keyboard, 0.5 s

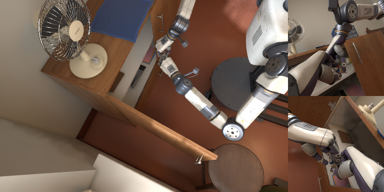R -19 936 614, -1 100 3, -94 0 -35, 6, tips 16 31 124, 16 62 126, 7 44 68, -10 42 60, -21 40 54. L -10 927 589, -27 57 78, 47 78 -41, 12, tips 15 -27 124, 15 -67 126, 6 -43 74, -10 -40 66, -21 -39 59. Base. Camera 1038, -14 92 35, 99 15 0

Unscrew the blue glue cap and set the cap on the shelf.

R> x6 L> k5 e10 j14
